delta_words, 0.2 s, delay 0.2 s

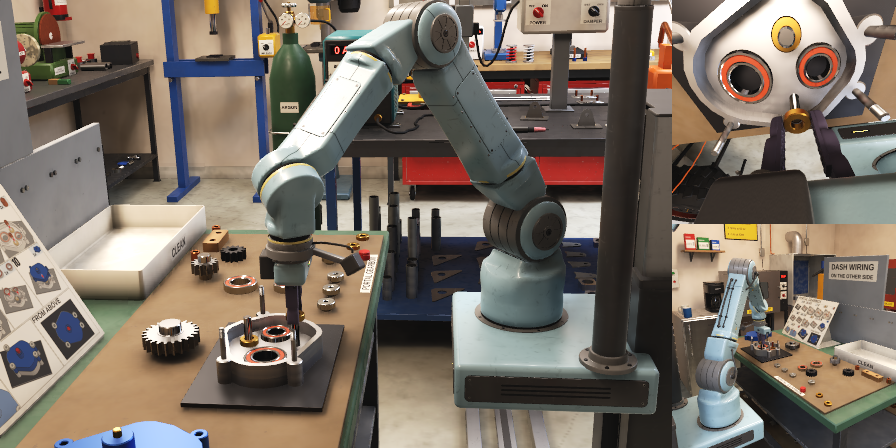R -76 474 1090, -1 100 0, 7 0 100, 26. Base. Camera 563, -1 30 95, 100 3 0

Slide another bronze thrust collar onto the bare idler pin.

R down 10 close 26 B500500500
